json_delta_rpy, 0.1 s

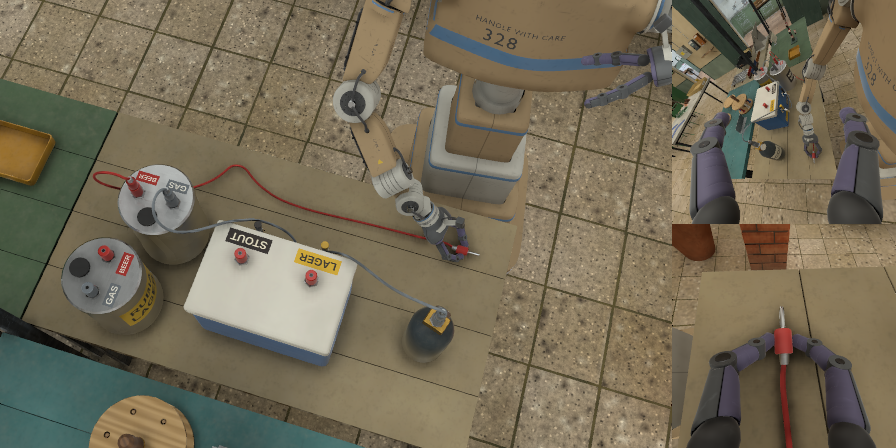R 391 -22 15, 19 67 -72, 97 -24 3, 17, tips 0 -18 146, 0 15 146. L 262 79 631, 16 -89 -43, -89 6 -46, 126, tips 0 75 146, 0 -74 147. Base. Camera 1004 -257 1703, -35 -5 -94, -18 98 2

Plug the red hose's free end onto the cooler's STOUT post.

{"right": {"position": {"x": 1.0, "y": -1.0, "z": 8.9}, "grip": 0.00, "thumb": {"thumb_x": 0.0, "thumb_y": 10.2, "thumb_z": -10.2}, "index": {"index_x": 0.0, "index_y": -10.7, "index_z": -15.8}}}
